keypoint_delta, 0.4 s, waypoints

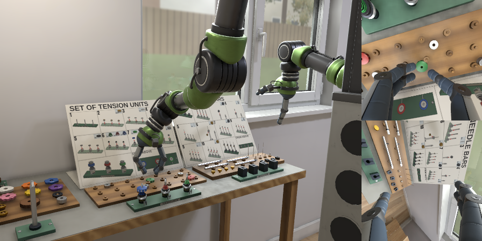R 358 167 1231, -28 72 64, -40 -69 60, 126, tips 0 -75 146, 12 74 147, -12 74 147. L -99 369 1033, 0 100 0, -98 0 -22, 23, tips 0 21 145, 12 -20 147, -12 -20 147. Base. Camera 423, 0 19 98, 100 -2 0

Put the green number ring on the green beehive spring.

R500500500t500500500i500500500m500500500 L500520501495501499504501501t500500500i500500500m500500500 B500500500
